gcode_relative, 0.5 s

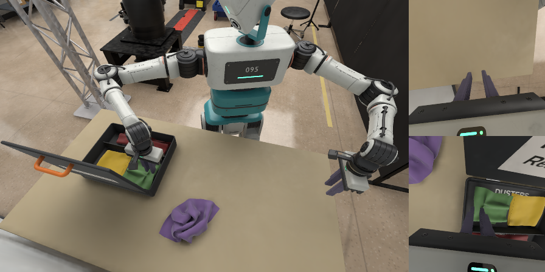R 359 -440 75, -4 -10 -99, -36 -92 11, 16. L 522 270 82, 0 0 -100, -93 36 0, 30. Base. Camera 746 -230 780, -61 4 -79, 10 99 -2

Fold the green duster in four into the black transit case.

T1 G91 G1 X-2.5 Y-2.6 Z25.1 A2.8 B-1.4 C0.0 S15.9
